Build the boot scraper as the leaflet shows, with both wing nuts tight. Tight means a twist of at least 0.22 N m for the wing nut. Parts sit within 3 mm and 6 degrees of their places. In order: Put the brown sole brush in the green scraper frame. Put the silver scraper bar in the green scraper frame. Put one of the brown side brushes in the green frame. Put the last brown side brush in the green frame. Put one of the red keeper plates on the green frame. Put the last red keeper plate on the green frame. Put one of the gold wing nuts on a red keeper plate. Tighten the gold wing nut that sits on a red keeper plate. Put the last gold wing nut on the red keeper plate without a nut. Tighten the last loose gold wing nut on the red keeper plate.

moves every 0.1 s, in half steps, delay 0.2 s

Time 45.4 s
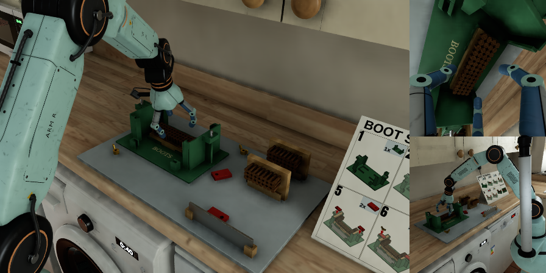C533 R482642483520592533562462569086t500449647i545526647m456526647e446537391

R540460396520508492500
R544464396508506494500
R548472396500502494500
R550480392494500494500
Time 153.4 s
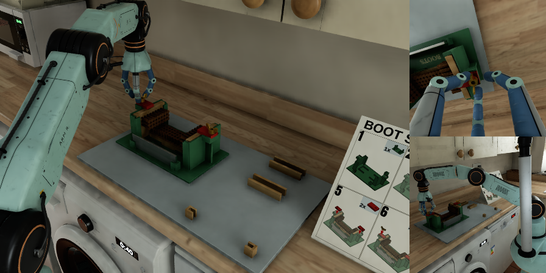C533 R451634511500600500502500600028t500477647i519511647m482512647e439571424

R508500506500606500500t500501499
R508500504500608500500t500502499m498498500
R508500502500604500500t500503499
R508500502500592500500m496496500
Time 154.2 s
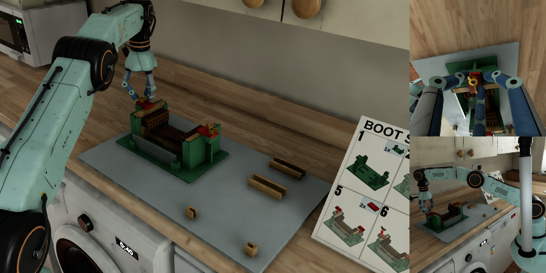C533 R454634511500600499600500509030t500474648i519511647m487516645e441575426

Rt500510497m489491502
Rt500511496m488490501
Rm487489502
R500500508502498498500t500512496m486488502
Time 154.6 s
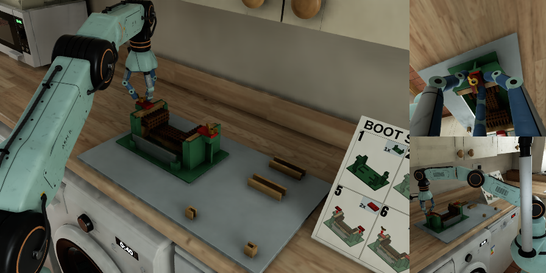C533 R454634511499600499600501499030t500474648i519511647m487517646e441574426

R498500508502474498500t500513496m485488502
R496500508502448500500t500513495m485487501
R496494506500446500500t500513495m487489501
R496488504500460500500t500512495m489489500
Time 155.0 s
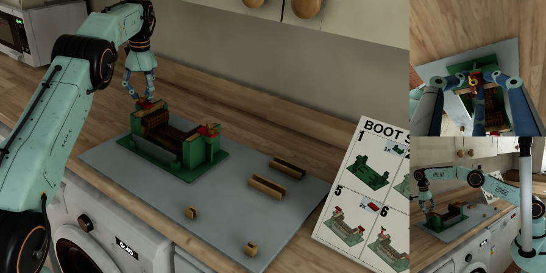C533 R454634512500600500598500520030t500476647i519511647m481514647e441574426

R498476502500478500500t500512495m491490499
R500466500m495492499
R502472498m498491498
Rt500503499m499491498
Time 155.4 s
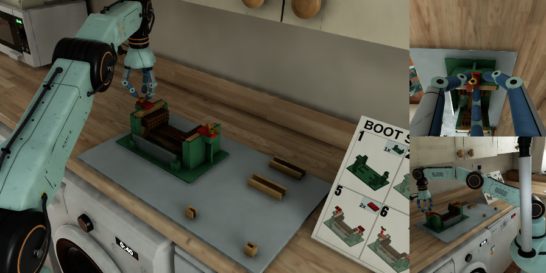C533 R454630513500600500592500539029t500483645i519511647m473508648e440576427

Rt500493503m506503500
Rt500491504m507506500
R500500500t500493503m507507500
Rm505506500
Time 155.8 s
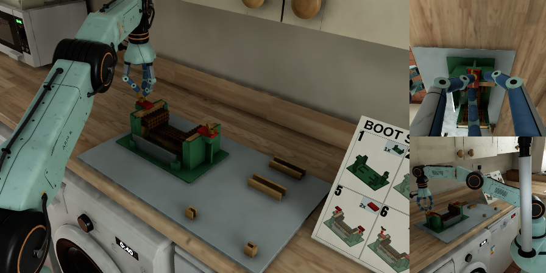C533 R454629512500600499592500539027t500482645i519511647m476505647e440577427

R498494496506500500500t500487500i510506500m493509500
R496486484516500498500t500476500i520512500m481513500
R496476468524500496500t500469500i529517500m472517500
R494472456534500494500t500465500i532519500m468519500
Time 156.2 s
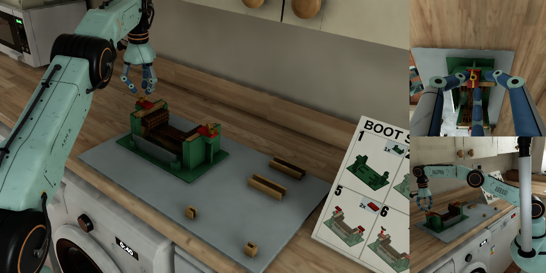C533 R453628511501600504592498539048t500467647i527516647m472516647e440567422

R494470452540500494500t500464499i534519499m467520499
R492470446542500494500t500474499i521512499m479512499
R492470444544502494500i513507498m487507498
R492470442546500494500t500495500i505503499m495503499
